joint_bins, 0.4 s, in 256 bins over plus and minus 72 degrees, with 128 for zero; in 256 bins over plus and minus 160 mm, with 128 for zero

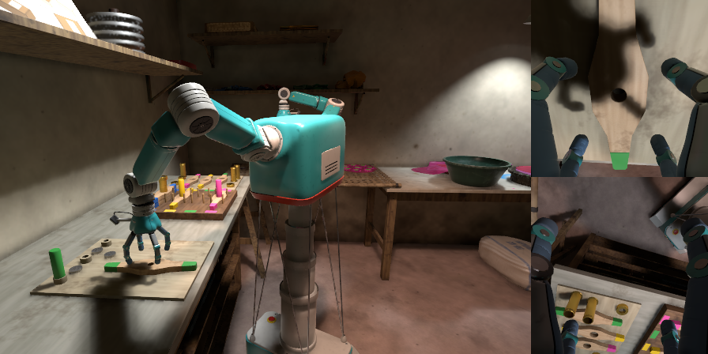R joints 44 102 -21 110 -69 105 119, 339 -470 311, 0 0 -100, 0 100 0, 126, tips 0 -73 123, 72 0 123, 0 72 123, -72 0 123. L joints 56 122 -98 119 -83 46 -9, 208 583 63, -1 1 -100, 97 -23 -1, 96, tips 0 55 124, 55 0 123, 0 -55 123, -55 0 123. Torso joints 474. Base. Camera -520 1079 499, 52 -82 -25, -84 -54 -1

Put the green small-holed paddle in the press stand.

128 128 128 128 128 128 128 255 128 128 128 128 128 128 128 128 128 128 128 128 128 128 128 128 127 128 129 196 128 128 128 128 128 128 128 128 128 128 128 128 128 128 128 128
